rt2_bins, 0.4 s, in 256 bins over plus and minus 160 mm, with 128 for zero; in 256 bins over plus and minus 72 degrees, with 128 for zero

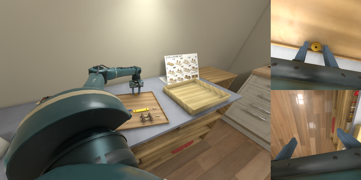R 479 -95 334, 0 0 -100, 0 100 0, 110. L 427 607 27, 0 0 -100, -92 38 0, 40. Base. Head 57 34. Camera 77 74 497, 45 69 -57, 84 -54 0

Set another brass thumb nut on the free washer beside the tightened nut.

0 128 128 128 128 128 128 0 128 128 126 128 128 128 162 128 128 128 128 128
